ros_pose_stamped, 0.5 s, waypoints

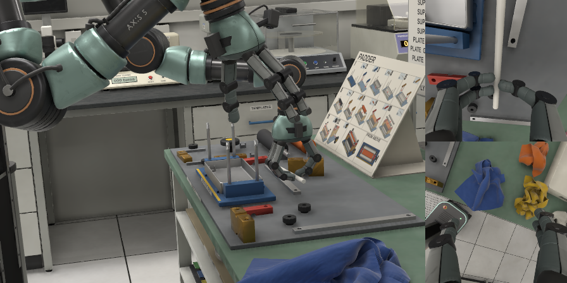R 489 -280 1136, 31 7 -95, 67 -72 17, 126, tips 0 -75 146, 12 74 147, -12 74 147. L 520 215 886, 1 0 -100, 92 40 1, 4, tips 0 12 129, 12 -10 131, -12 -9 130. Base. Camera 552 -1286 1332, -13 96 -23, 99 12 -5
right_pose: {position: {x: 0.4889, y: -0.2802, z: 1.1355}, orientation: {x: 0.914, y: 0.374, z: 0.156, w: 0.028}}
right_gripper: {position: 0.1261}
right_thumb: {thumb_x: 0.0000, thumb_y: -0.0750, thumb_z: 0.1455}
right_index: {index_x: 0.0115, index_y: 0.0737, index_z: 0.1467}
right_middle: {middle_x: -0.0115, middle_y: 0.0737, middle_z: 0.1467}
left_pose: {position: {x: 0.5197, y: 0.2145, z: 0.8856}, orientation: {x: 0.547, y: 0.837, z: 0.001, w: 0.004}}
left_gripper: {position: 0.0041}
left_thumb: {thumb_x: 0.0000, thumb_y: 0.0117, thumb_z: 0.1287}
left_index: {index_x: 0.0115, index_y: -0.0096, index_z: 0.1306}
left_middle: {middle_x: -0.0115, middle_y: -0.0094, middle_z: 0.1304}
base: {forward: 0.0000, left: 0.0000, turn_left: 0.000}

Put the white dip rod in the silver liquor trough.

right_pose: {position: {x: 0.4892, y: -0.2805, z: 1.1353}, orientation: {x: 0.914, y: 0.374, z: 0.156, w: 0.027}}
right_thumb: {thumb_x: 0.0000, thumb_y: -0.0749, thumb_z: 0.1456}
right_index: {index_x: 0.0115, index_y: 0.0736, index_z: 0.1468}
right_middle: {middle_x: -0.0115, middle_y: 0.0736, middle_z: 0.1468}
left_pose: {position: {x: 0.5071, y: 0.2367, z: 0.9790}, orientation: {x: 0.551, y: 0.835, z: 0.003, w: 0.000}}
left_gripper: {position: 0.0000}
left_thumb: {thumb_x: 0.0000, thumb_y: 0.0073, thumb_z: 0.1262}
left_index: {index_x: 0.0115, index_y: -0.0037, index_z: 0.1276}
left_middle: {middle_x: -0.0115, middle_y: -0.0048, middle_z: 0.1283}
base: {forward: 0.0000, left: 0.0000, turn_left: 0.001}
